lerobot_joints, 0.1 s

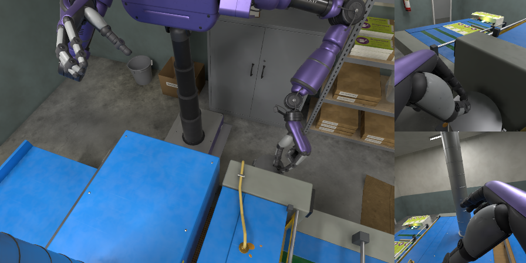R joints 50 11 -33 142 20 -97 80, 619 21 1597, 35 75 -57, 92 -14 37, 168, tips 26 -19 216, 37 182 218, 7 183 219, -22 184 213, -49 181 180. L joints -61 62 12 118 -27 -35 154, 459 710 953, 56 -31 -77, -50 -87 -1, 5, tips 25 -59 217, 28 -102 219, 12 -79 109, -18 -74 98, -38 -73 89. Torso joints 757. Camera 1149 590 2107, -53 -25 -81, -36 93 -6
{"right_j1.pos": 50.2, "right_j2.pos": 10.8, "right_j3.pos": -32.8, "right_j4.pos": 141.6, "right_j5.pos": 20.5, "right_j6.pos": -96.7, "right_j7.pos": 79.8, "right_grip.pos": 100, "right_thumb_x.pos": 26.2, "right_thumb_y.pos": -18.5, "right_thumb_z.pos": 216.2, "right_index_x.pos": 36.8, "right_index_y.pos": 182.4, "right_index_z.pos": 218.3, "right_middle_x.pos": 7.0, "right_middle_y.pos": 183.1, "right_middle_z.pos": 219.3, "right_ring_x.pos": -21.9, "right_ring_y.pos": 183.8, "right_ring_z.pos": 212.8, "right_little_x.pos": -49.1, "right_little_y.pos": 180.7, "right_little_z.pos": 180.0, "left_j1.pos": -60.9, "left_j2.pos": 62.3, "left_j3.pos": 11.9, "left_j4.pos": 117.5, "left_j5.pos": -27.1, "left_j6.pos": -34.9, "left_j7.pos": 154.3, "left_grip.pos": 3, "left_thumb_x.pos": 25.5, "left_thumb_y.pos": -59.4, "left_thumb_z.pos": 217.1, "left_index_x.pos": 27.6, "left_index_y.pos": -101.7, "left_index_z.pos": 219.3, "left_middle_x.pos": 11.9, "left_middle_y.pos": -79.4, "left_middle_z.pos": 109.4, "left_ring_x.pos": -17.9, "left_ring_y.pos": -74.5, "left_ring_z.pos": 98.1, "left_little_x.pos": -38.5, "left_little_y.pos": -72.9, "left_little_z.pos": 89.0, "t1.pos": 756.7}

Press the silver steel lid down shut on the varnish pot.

{"right_j1.pos": 50.1, "right_j2.pos": 10.8, "right_j3.pos": -32.9, "right_j4.pos": 141.5, "right_j5.pos": 20.3, "right_j6.pos": -96.6, "right_j7.pos": 79.8, "right_grip.pos": 100, "right_thumb_x.pos": 26.1, "right_thumb_y.pos": -18.5, "right_thumb_z.pos": 216.2, "right_index_x.pos": 36.9, "right_index_y.pos": 182.3, "right_index_z.pos": 218.3, "right_middle_x.pos": 6.9, "right_middle_y.pos": 183.1, "right_middle_z.pos": 219.3, "right_ring_x.pos": -22.0, "right_ring_y.pos": 183.8, "right_ring_z.pos": 212.8, "right_little_x.pos": -49.1, "right_little_y.pos": 180.7, "right_little_z.pos": 180.0, "left_j1.pos": -59.1, "left_j2.pos": 60.6, "left_j3.pos": 11.4, "left_j4.pos": 116.4, "left_j5.pos": -25.4, "left_j6.pos": -33.4, "left_j7.pos": 152.1, "left_grip.pos": 0, "left_thumb_x.pos": 29.9, "left_thumb_y.pos": -93.9, "left_thumb_z.pos": 204.4, "left_index_x.pos": 33.9, "left_index_y.pos": -67.1, "left_index_z.pos": 204.5, "left_middle_x.pos": 11.7, "left_middle_y.pos": -78.6, "left_middle_z.pos": 109.9, "left_ring_x.pos": -18.4, "left_ring_y.pos": -75.1, "left_ring_z.pos": 97.7, "left_little_x.pos": -37.3, "left_little_y.pos": -72.5, "left_little_z.pos": 89.6, "t1.pos": 757.6}
